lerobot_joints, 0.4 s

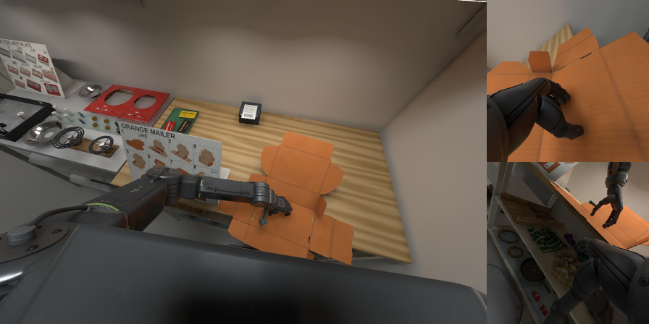R joints -58 0 3 94 118 -24 -129, 84 -156 781, 18 15 -97, 92 32 22, 81, tips 13 -31 89, 18 110 89, 3 110 91, -10 111 87, -26 106 69. L joints 42 15 -95 91 40 -42 7, 312 -108 876, -5 2 -100, -19 98 3, 52, tips 12 -7 104, 17 -73 106, 3 -70 105, -10 -72 102, -23 -74 92. Torso joints 910. Base. Head 8 58. Camera 115 12 1566, 53 7 -85, 14 -99 0
{"right_j1.pos": -58.1, "right_j2.pos": 0.1, "right_j3.pos": 3.0, "right_j4.pos": 93.6, "right_j5.pos": 118.2, "right_j6.pos": -24.4, "right_j7.pos": -129.3, "right_grip.pos": 100, "right_thumb_x.pos": 12.7, "right_thumb_y.pos": -31.2, "right_thumb_z.pos": 88.9, "right_index_x.pos": 17.9, "right_index_y.pos": 109.7, "right_index_z.pos": 89.4, "right_middle_x.pos": 3.2, "right_middle_y.pos": 110.3, "right_middle_z.pos": 91.1, "right_ring_x.pos": -10.3, "right_ring_y.pos": 111.5, "right_ring_z.pos": 87.3, "right_little_x.pos": -26.0, "right_little_y.pos": 105.7, "right_little_z.pos": 69.2, "left_j1.pos": 41.9, "left_j2.pos": 14.6, "left_j3.pos": -94.8, "left_j4.pos": 91.0, "left_j5.pos": 40.4, "left_j6.pos": -41.5, "left_j7.pos": 7.1, "left_grip.pos": 64, "left_thumb_x.pos": 12.4, "left_thumb_y.pos": -7.0, "left_thumb_z.pos": 104.4, "left_index_x.pos": 17.4, "left_index_y.pos": -73.3, "left_index_z.pos": 105.6, "left_middle_x.pos": 3.4, "left_middle_y.pos": -69.9, "left_middle_z.pos": 104.6, "left_ring_x.pos": -10.4, "left_ring_y.pos": -71.6, "left_ring_z.pos": 101.9, "left_little_x.pos": -23.0, "left_little_y.pos": -73.8, "left_little_z.pos": 91.7, "t1.pos": 909.8, "forward.pos": 0.0, "left.pos": 0.0, "turn_left.pos": 0.0, "pan.pos": 8.2, "tilt.pos": 57.9}

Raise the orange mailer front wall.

{"right_j1.pos": -64.7, "right_j2.pos": 12.6, "right_j3.pos": -3.8, "right_j4.pos": 108.3, "right_j5.pos": 113.9, "right_j6.pos": -14.5, "right_j7.pos": -117.8, "right_grip.pos": 100, "right_thumb_x.pos": 12.7, "right_thumb_y.pos": -31.2, "right_thumb_z.pos": 88.9, "right_index_x.pos": 17.1, "right_index_y.pos": 109.6, "right_index_z.pos": 89.3, "right_middle_x.pos": 3.9, "right_middle_y.pos": 110.8, "right_middle_z.pos": 90.4, "right_ring_x.pos": -10.7, "right_ring_y.pos": 111.3, "right_ring_z.pos": 87.8, "right_little_x.pos": -25.9, "right_little_y.pos": 105.0, "right_little_z.pos": 69.8, "left_j1.pos": 41.9, "left_j2.pos": 13.4, "left_j3.pos": -95.4, "left_j4.pos": 88.7, "left_j5.pos": 41.4, "left_j6.pos": -42.2, "left_j7.pos": 6.6, "left_grip.pos": 73, "left_thumb_x.pos": 12.8, "left_thumb_y.pos": -7.7, "left_thumb_z.pos": 104.4, "left_index_x.pos": 18.4, "left_index_y.pos": -69.0, "left_index_z.pos": 105.5, "left_middle_x.pos": 1.4, "left_middle_y.pos": -87.1, "left_middle_z.pos": 106.6, "left_ring_x.pos": -10.5, "left_ring_y.pos": -72.5, "left_ring_z.pos": 101.9, "left_little_x.pos": -22.9, "left_little_y.pos": -74.4, "left_little_z.pos": 91.8, "t1.pos": 908.1, "forward.pos": -0.1, "left.pos": -0.1, "turn_left.pos": 0.0, "pan.pos": 8.2, "tilt.pos": 57.9}
